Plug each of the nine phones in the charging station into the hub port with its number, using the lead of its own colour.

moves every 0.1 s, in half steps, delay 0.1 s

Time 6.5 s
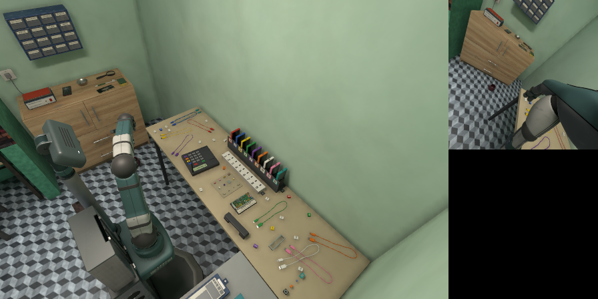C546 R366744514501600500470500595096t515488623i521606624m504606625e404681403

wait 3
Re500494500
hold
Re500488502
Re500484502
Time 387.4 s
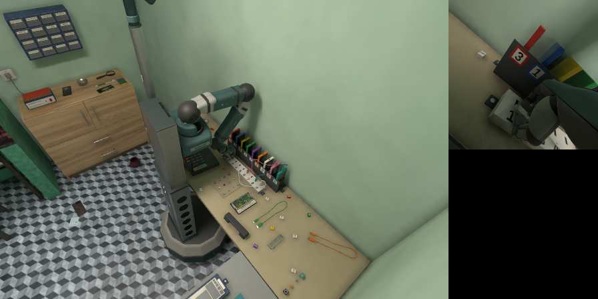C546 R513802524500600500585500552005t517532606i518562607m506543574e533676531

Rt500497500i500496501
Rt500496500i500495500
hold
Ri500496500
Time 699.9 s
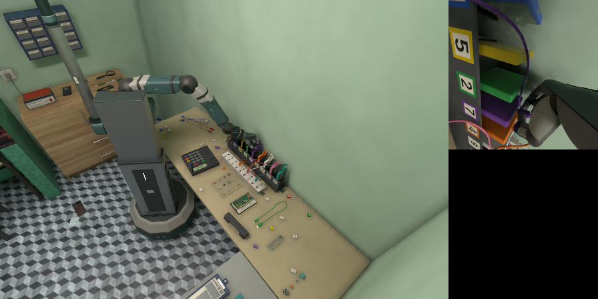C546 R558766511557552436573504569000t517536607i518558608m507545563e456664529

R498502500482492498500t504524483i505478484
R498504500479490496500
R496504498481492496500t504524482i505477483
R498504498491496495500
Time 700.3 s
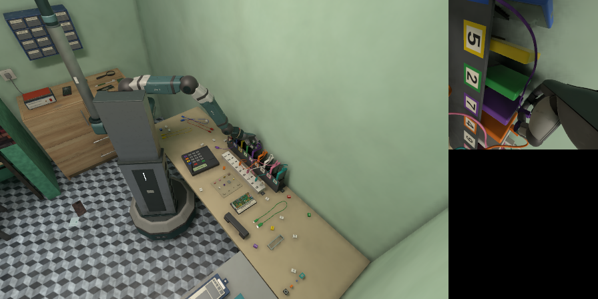C546 R558766512562543434569511572000t517537607i518558608m507545563e456665529

R498504496501502494500
R498504496512506495500
R498506496520510498500
R498506498517506504500
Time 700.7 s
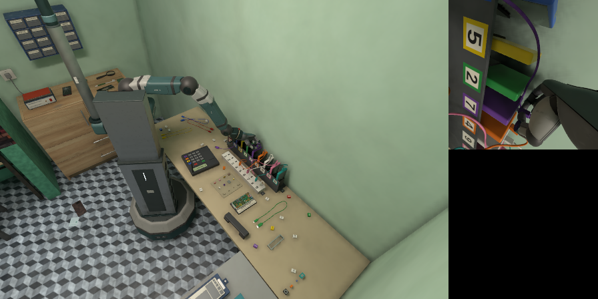C546 R558766511563543435570505571000t517537607i518558608m507545563e456666529

R498506500505502510500
R496508500497498506500
R496508500492496503500
hold
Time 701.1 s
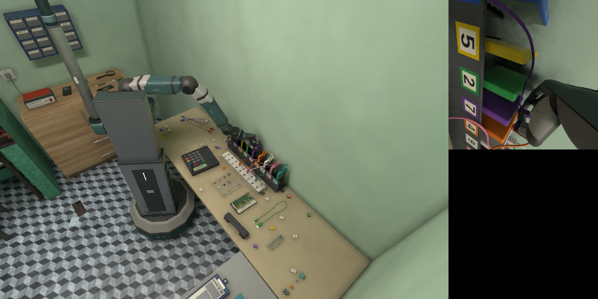C546 R558766511560546435571506570000t517537607i518559608m507545563e456665529

hold
R498508498500500500500
hold
hold
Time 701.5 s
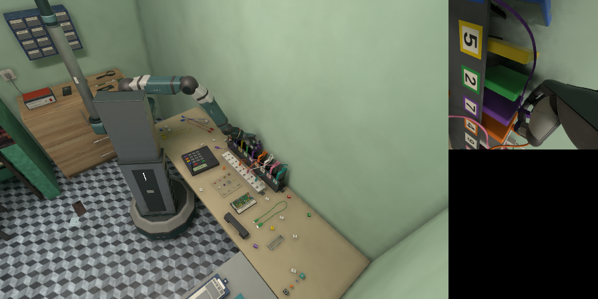C546 R559766511561546435571507571000t517537607i518558608m507545563e456665529

R496506500
hold
hold
hold
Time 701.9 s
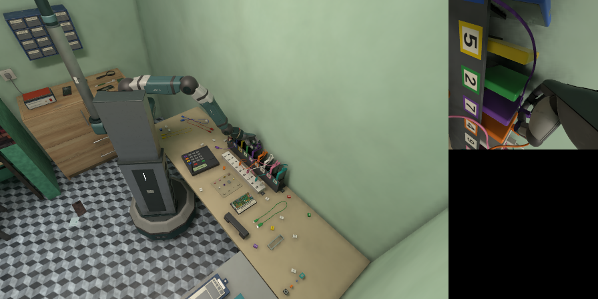C546 R558766511561546435571507571000t517537607i518558608m507545563e456665529

hold
hold
hold
hold
hold
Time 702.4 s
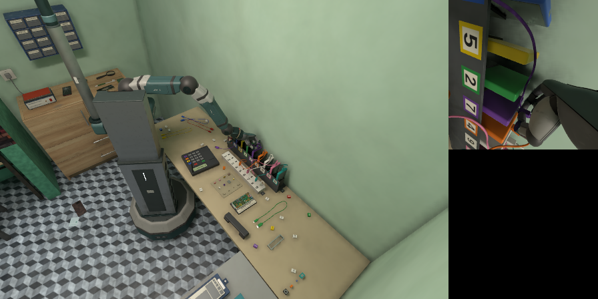C546 R558766511561546435571507571000t517537607i518558608m507545563e456665529

hold
hold
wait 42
R498506496504502500500
R496508496508504497500
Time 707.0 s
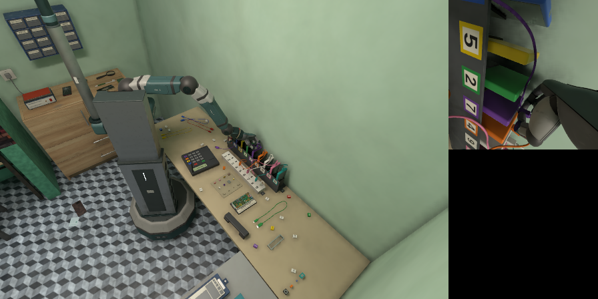C546 R558766511561546435571507571000t517537607i518558608m507545563e456665529

R496508496508504499500
R496508496508504501500
R496510498500500502500
R496510500492496503500
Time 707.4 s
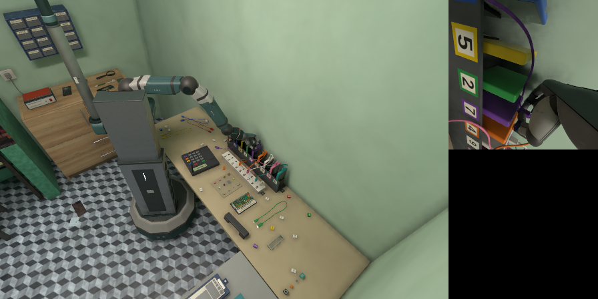C546 R558766511559549436573501569000t517537607i518559608m507545563e456666529

R496512498496498502500
R496512498502502502500
hold
hold
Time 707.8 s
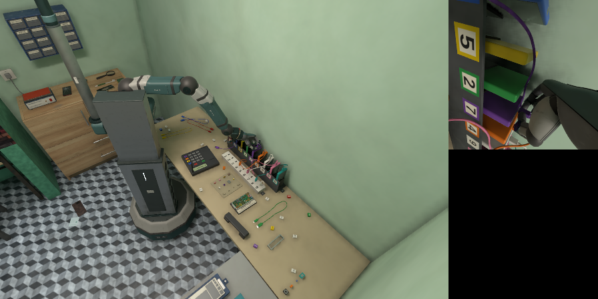C546 R558767511560548436572503569000t517537607i518559608m507545563e456666529

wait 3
R494512497
hold
hold
R494514499
hold
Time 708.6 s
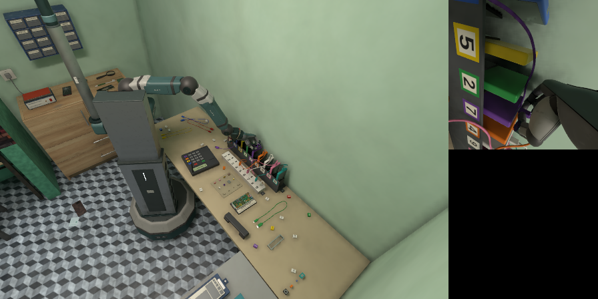C546 R558767511560548436572503569000t517537607i518559608m507545563e456666529

hold
R496506498t504522484i505478485
R500500500500500502500t502512492i502488492m500499504
R500498500t501499499i500500498m500499508
R500496500t501493501i500505499m500500508
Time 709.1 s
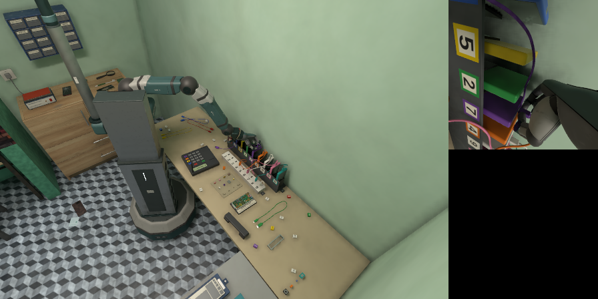C546 R558767511559549436572503569000t517537607i518558608m507545564e456666529

R502486498t500492502m500500504
R504476496t500493501i500504500m500500502
R506470495t500498499i500501501m500499503
R504474496t500501498
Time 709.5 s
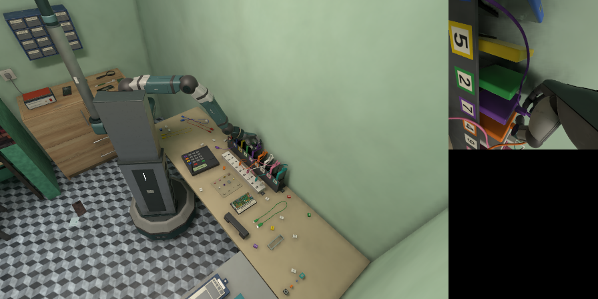C546 R559764511559549436572503569009t518530608i518563607m507544571e456663529

R504484498
R502494498t500501500
hold
hold
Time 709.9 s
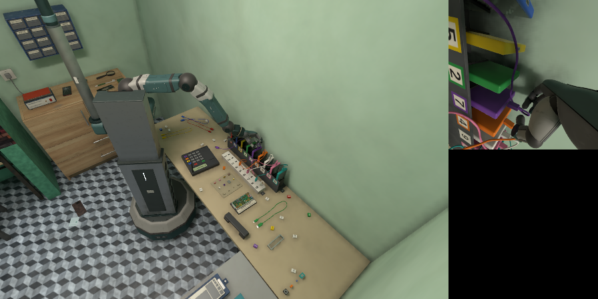C546 R559760510559549436572503569008t518531606i518563608m507543574e455661529

hold
Rt500504500i500495500
hold
Rt500504500i501494500
Ri501494500
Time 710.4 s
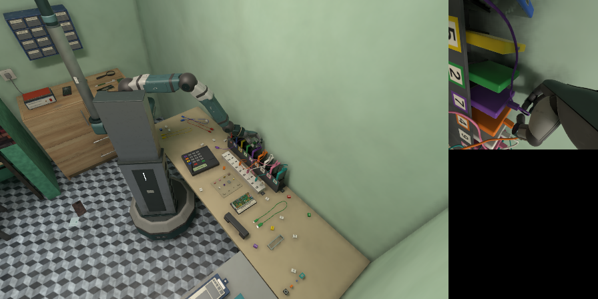C546 R559760510559549436572503569003t518534607i518559608m507543574e455661529

R498502500500500500500t500502500i501494500
Rt500497500i501494500
R500500500t500501498i500497498
Rt501510494i502490493m500500498
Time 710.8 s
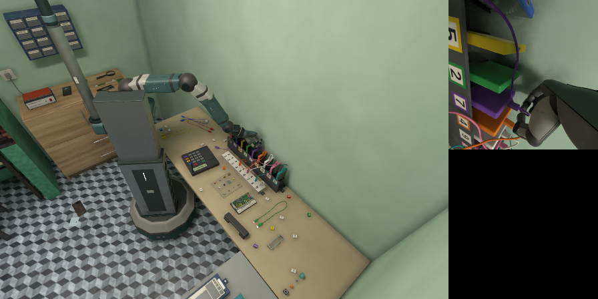C546 R559761510559549436572503569000t518534607i519553609m507543574e455661529

Rt500504500i501495498m499500500
Rt500502502
Rt500506498i501493497m499500500
Rt502517490i503484488m500500497
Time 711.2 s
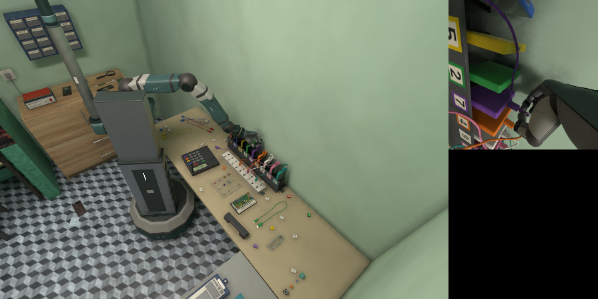C546 R559761510559549436572503569000t518538606i520551608m506543574e455661529

R500502500t504524483i505478480
R498506500m501500497
R496508500t503521486i505479483m500500497
R496512500i505480484m500500497
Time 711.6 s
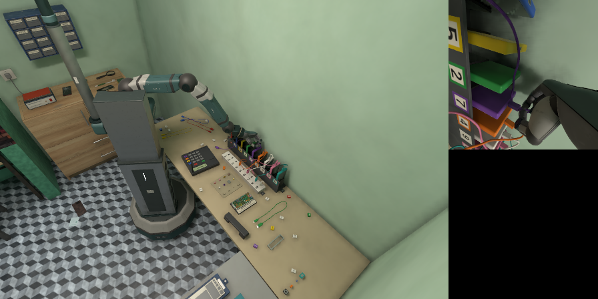C546 R559761510559548436573503569000t518541604i520549606m506543570e455661529

R496514500495498494500m500500497
R498514502484494486500m500500497
R498516502489496491500m500500497
R494514501505502508500m500500497
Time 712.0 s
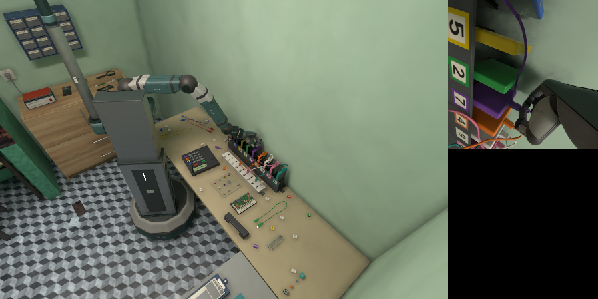C546 R560761510564540434571502570000t518541604i520549606m506543566e456664529

R492516497518508520500
R493516495521510524500m500501498
R493518495514506515500
R496518496498500502500m500501499
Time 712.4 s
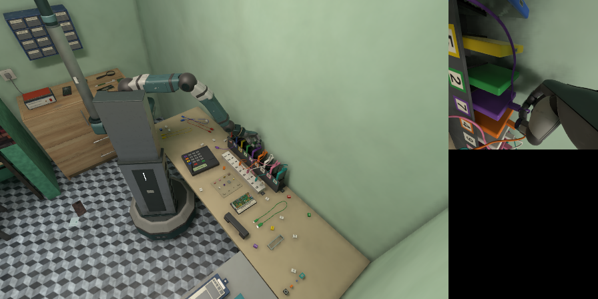C546 R559762510555555437575502567000t518541604i520550606m506544563e455661528

R496520498489496495500
R494522501489494493500
R494522501493496495500
R494522499496498498500
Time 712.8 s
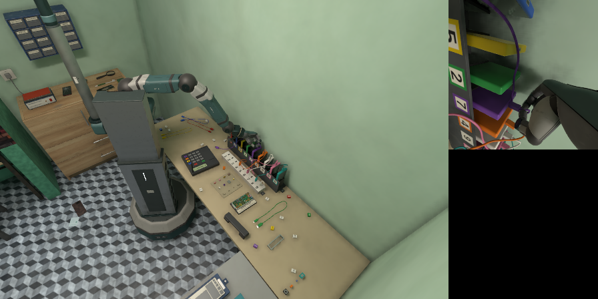C546 R559761510559549436573502568000t518541604i520550606m506545563e455662529

hold
hold
hold
R496516498
R498512498t502517489i504484487m500500501
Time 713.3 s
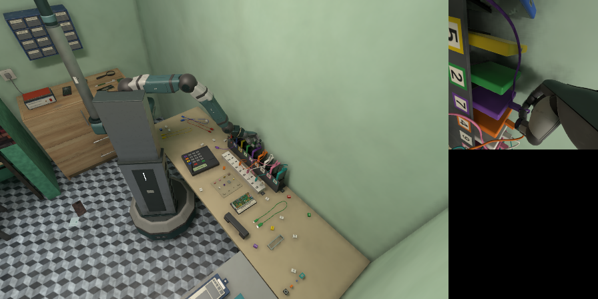C546 R559761510560548436573502569000t518541604i520550606m506545563e455662529

R498508498t501505498i501497496m500498504
R498506498t500493502i499510501m500498507
R500504500t499489504i498514502m500499506
R500502500t500486504i498515502m500500504
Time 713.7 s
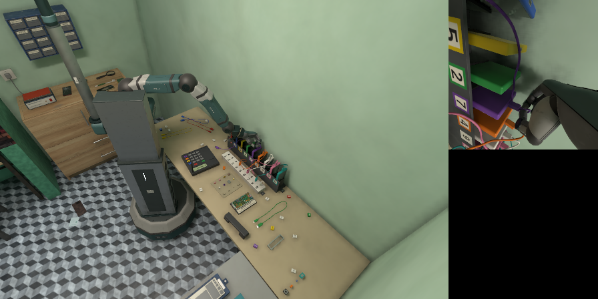C546 R559761510559549436573503569000t518541604i520552606m506543567e455662529

R500498500t500493501i498511501m500500502
R500496500t500498499i499503500m500501504
R498494502t500501499i500498500
R496494504
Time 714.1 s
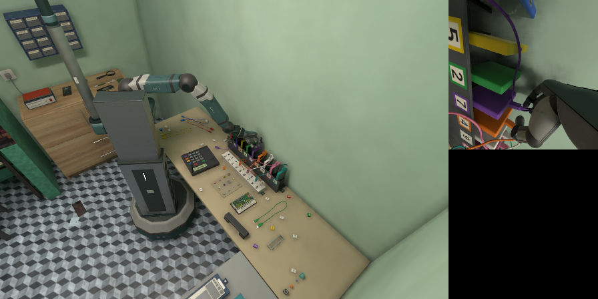C546 R559761510559548436573503569011t518529607i517567608m506543571e455662529

R493492507
R487490509500498500500
R489490507
R490492505
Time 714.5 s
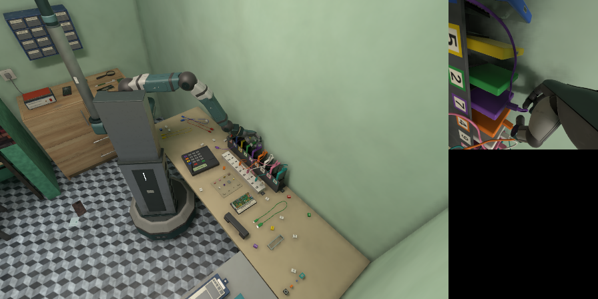C546 R558760512560548436572503569009t518530606i518564608m506544574e455659529

hold
hold
hold
R509508491
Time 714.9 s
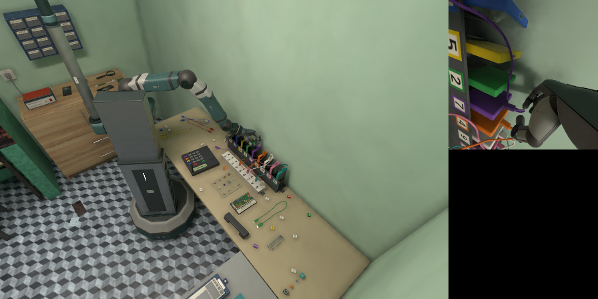C546 R557758513560548436572503570009t518530606i518564608m506544574e454657530

R517516486500502500500
R513512489
hold
hold
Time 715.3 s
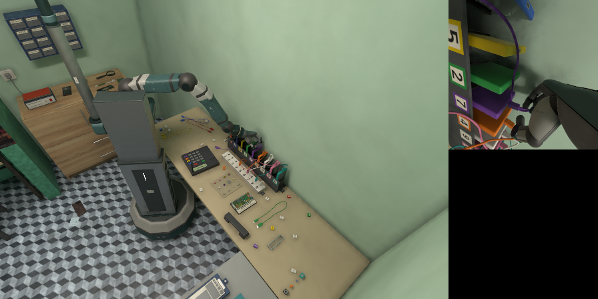C546 R559761510559548436572503569009t518530606i518564608m506544574e455661529

hold
Rt500504500i501495500
hold
Ri501495500
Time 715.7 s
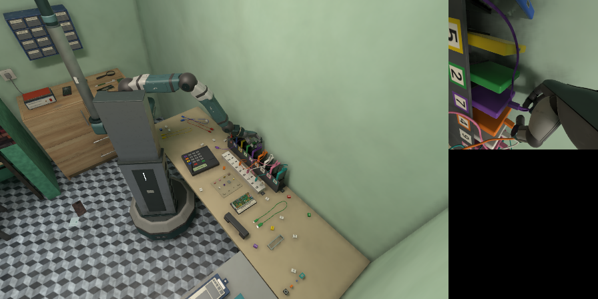C546 R559761510559548436572503569008t518531606i518563608m506544574e455661529

Rt500502500i500495500
Rt500502500i500495500
Rt500502500i500495500
Rt500503500i501495500
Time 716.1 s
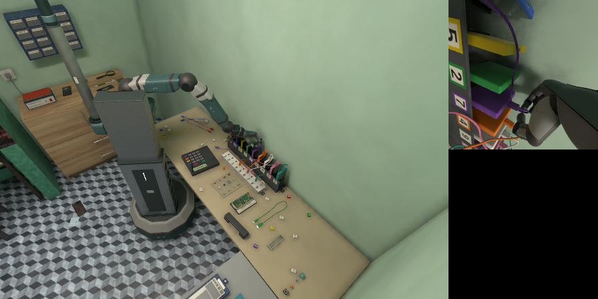C546 R559761510559548436572503569001t518535607i518557608m506544574e455661529

Rt500503500i501495499
Rt500503500i501495499
Rt500503500i501495499
Rt500504499i501495498
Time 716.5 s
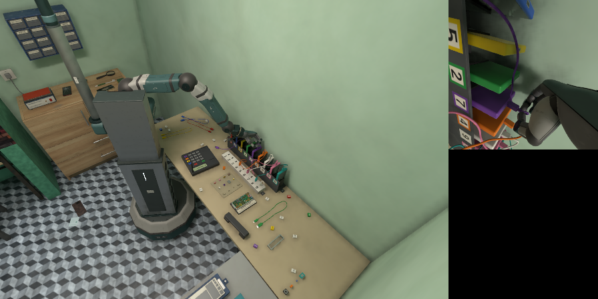C546 R559761510559548436572503569000t518538607i519553608m507544574e455661529

Rt500505499i500499499
Rt500505497i500495496
Rt502514491i503486490m500500498
Rt503522484i505479483m500500497
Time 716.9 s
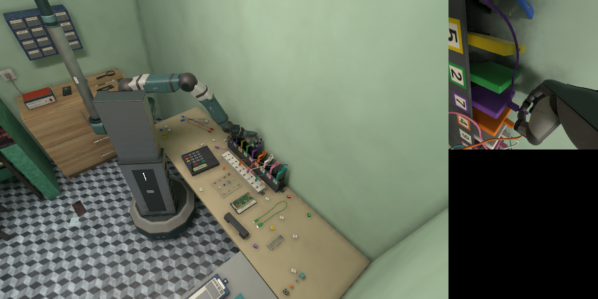C546 R559761510559548436572503569000t518539607i519552608m507544574e455661529

Rt504523482i506477481m500500497
Rt503522484m500500497
Rt503521485i505480484m500500497
Ri505480483m500500497
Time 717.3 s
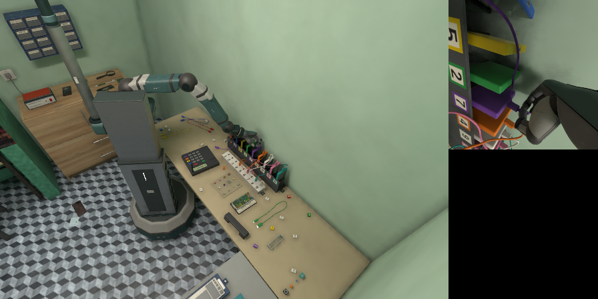C546 R559761510559548436572503569000t518542605i520549606m507544569e455661529

Rm500500497
R498500500m500500497
R498504500m500500497
R496508500m500500497
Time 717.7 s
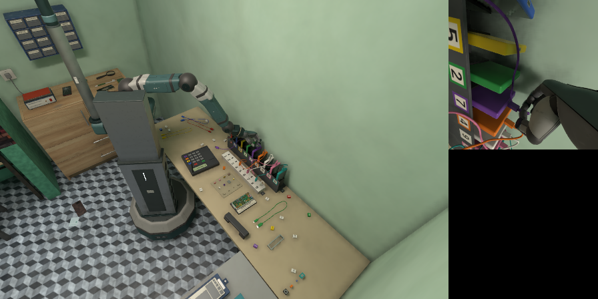C546 R559761510559548436573503569000t518542605i520550607m507544566e455661529

R496510500
R496514500498500500500m500501498
R496516502491496491500
R496518504484494486500
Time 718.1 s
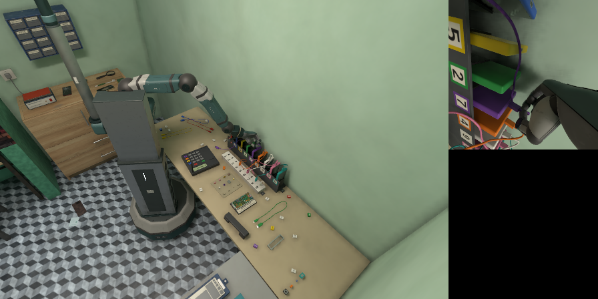C546 R559761510560547435572502569000t518542605i520550607m507545563e455662529

R494518503496498498500
R492520501512504515500
R493522495520510522500
R493522493520510522500
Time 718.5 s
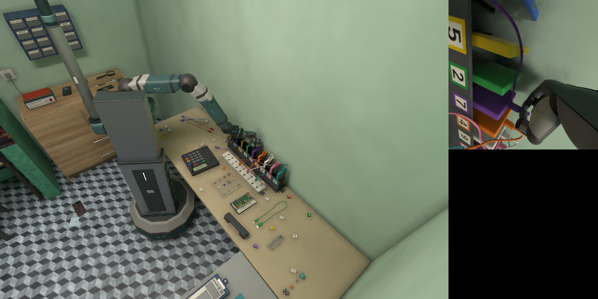C546 R559761511560548436573502569000t517542605i519550607m507545563e455662529

R493524495507504509500
R496528498494496497500
R494530501489494493500t504521485
R494530501489496495500
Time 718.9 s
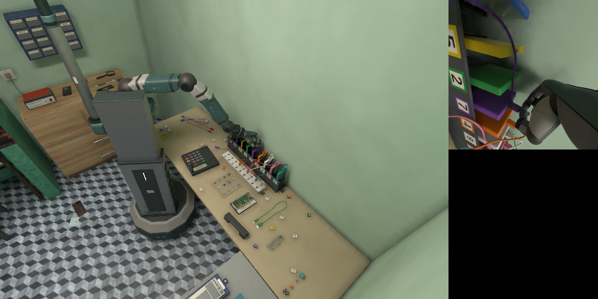C546 R558761510557552436574501568000t517542605i520550607m507545563e455661528

R494530499
hold
hold
R496532498487496493500
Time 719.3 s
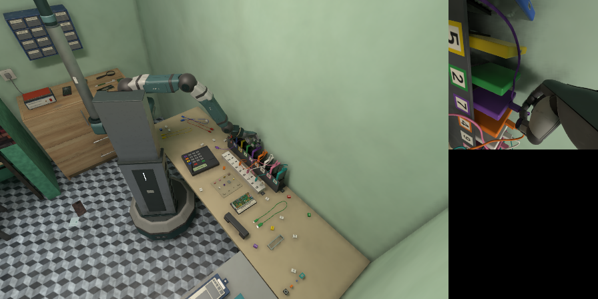C546 R558761511559549436573502569000t517542605i520550607m507545563e455662529

R496532500480492486500
R494532499494498499500
R492532497512506515500
R491534493521510524500
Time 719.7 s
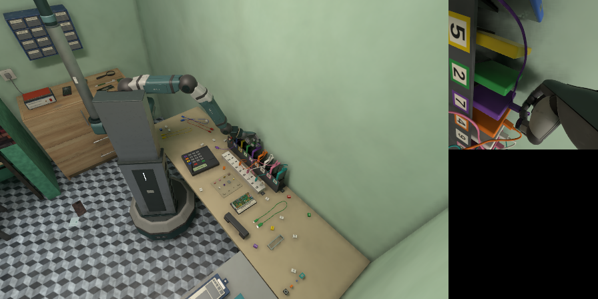C546 R559761511562543435572502570000t517542605i519550607m507545563e456664529

R491534491518510522500
R491536493505504510500
R494538497492496499500
R492538499487494495500
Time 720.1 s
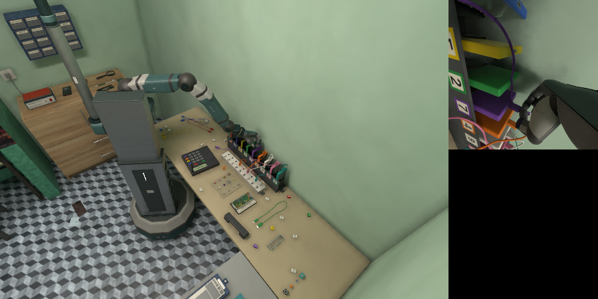C546 R559762510556554437574501567000t517542605i519550607m507545563e455661528

R490538499489496495500
hold
hold
R492540497487494493500
